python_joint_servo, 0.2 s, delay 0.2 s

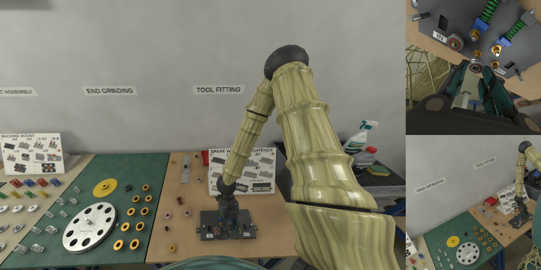R joints 124 20 9 139 -63 -25 58, 346 -228 970, -42 0 -91, 0 -100 0, 33. Torso joints 833. Base. Head -17 36. Camera 135 -27 1698, 78 -24 -58, -29 -96 0
arm.servo_j([2.170, 0.356, 0.162, 2.419, -1.098, -0.436, 1.018])
arm.gripper.move(0.033)
torso.move(0.833)
base.move(0.000, 0.000, 0.000)
head.move(-0.299, 0.621)

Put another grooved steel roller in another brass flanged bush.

arm.servo_j([2.152, 0.342, 0.159, 2.410, -1.110, -0.421, 1.030])
arm.gripper.move(0.023)
head.move(-0.296, 0.621)
